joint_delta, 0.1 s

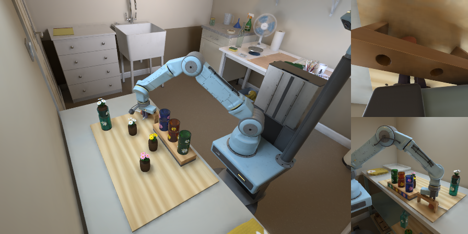R joints 54 50 7 83 -26 57 92, 439 -462 26, -4 -2 -100, -51 86 0, 7. Torso joints 442. Base. Camera 790 405 762, -44 -65 -62, -85 52 6

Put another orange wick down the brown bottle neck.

R500500500500500500500501 B500500500
